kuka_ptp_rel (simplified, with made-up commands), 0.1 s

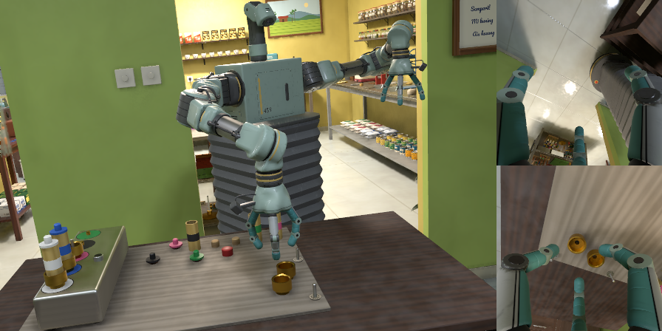R joints 89 44 -109 54 -105 89 20, 595 -439 126, -1 0 -100, -79 61 1, 69, tips 0 -43 147, 37 21 147, -37 21 147. L joints 115 87 -89 124 -131 144 -76, 304 440 337, 0 0 -100, 53 -85 0, 142, tips 0 82 147, 71 -41 147, -71 -41 147. Torso joints 421. Base. Camera 1388 -1049 561, -80 56 -23, 59 80 -10

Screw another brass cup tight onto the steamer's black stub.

R: PTP_REL {A1 -1.45, A2 -0.71, A3 0.31, A4 -1.36, A5 0.49, A6 -1.23, A7 -2.80}
R: GRIP(69.4)
